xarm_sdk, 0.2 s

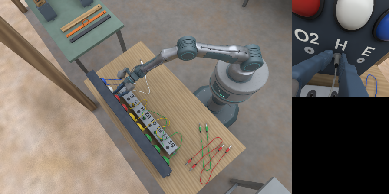R 792 -450 151, 92 -10 -38, -11 -99 1, 22. Base. Camera 836 157 1382, -15 -33 -93, -78 61 -9
arm.set_servo_cartesian([791.6, -449.8, 150.8, 178.9, -67.9, -5.2])
arm.set_gripper_position(211)
base.move(0.0, 0.0, 0.0)

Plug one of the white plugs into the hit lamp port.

arm.set_servo_cartesian([790.8, -449.4, 151.8, 178.9, -67.8, -5.2])
arm.set_gripper_position(255)
base.move(-0.1, 0.0, 0.0)
